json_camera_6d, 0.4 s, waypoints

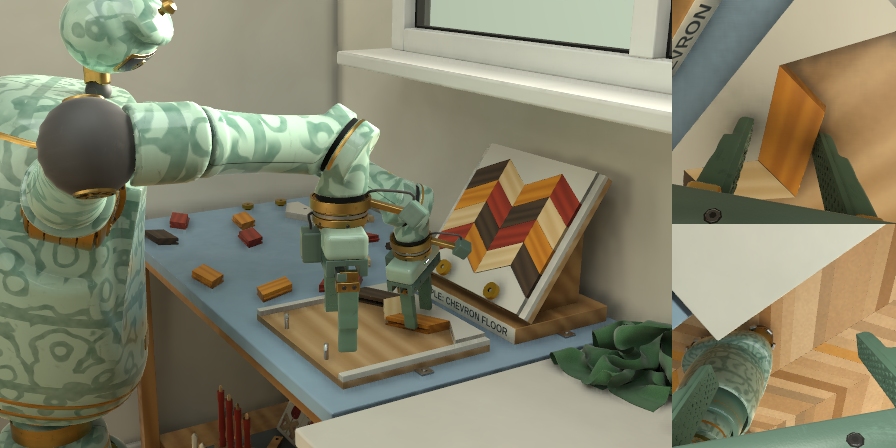R 5 113 1061, 0 96 29, 13 28 -95, 110. L 141 150 1546, 13 86 49, -49 48 -73, 48. Base. Camera 628, 0 -96 -29
{"right": {"position": [0.005, 0.113, 1.061], "rotation": [0.991, -0.037, 0.129, 0.135, 0.284, -0.949], "gripper": 0.110}, "left": {"position": [0.141, 0.150, 1.546], "rotation": [0.861, 0.149, -0.486, -0.493, 0.479, -0.726], "gripper": 0.048}, "base": [0.000, 0.000, 0.000]}

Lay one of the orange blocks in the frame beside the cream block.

{"right": {"position": [0.005, 0.113, 1.062], "rotation": [0.991, -0.038, 0.129, 0.135, 0.283, -0.950], "gripper": 0.110}, "left": {"position": [0.136, 0.125, 1.530], "rotation": [0.861, 0.148, -0.486, -0.492, 0.482, -0.725], "gripper": 0.048}, "base": [0.000, 0.000, -0.001]}
